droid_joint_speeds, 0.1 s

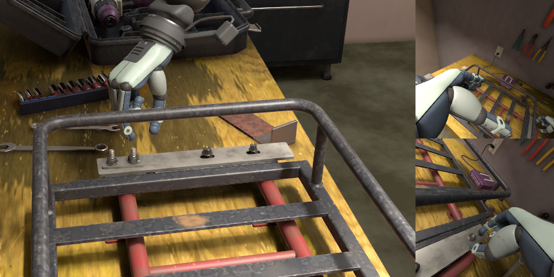R joints 129 0 -14 82 -26 -5 8, 657 -199 1015, 6 21 -98, 100 6 7, 13, tips 12 21 105, 13 58 105, 6 37 62, -8 34 55. L joints 158 49 66 103 57 -16 30, 517 159 1351, 33 -78 -53, -86 -48 17, 81, tips 13 10 103, 18 -89 104, 3 -89 105, -11 -90 102. Torso joints 756. Camera 1046 505 1470, -50 -71 -50, -83 56 2

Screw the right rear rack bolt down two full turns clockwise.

[0.22, -0.05, 0.00, 0.34, 0.05, 0.12, 0.06, 0.84, 0.000, 0.000, 0.000, 0.000, 0.000, 0.000, 0.000, 0.000, 0.000, 0.000, 0.000, 0.000, 0.00, 0.00, 0.00, 0.00, 0.00, 0.00, 0.00, 0.00, 0.000, 0.000, 0.000, 0.000, 0.000, 0.000, 0.000, 0.000, 0.000, 0.000, 0.000, 0.000, 0.000]
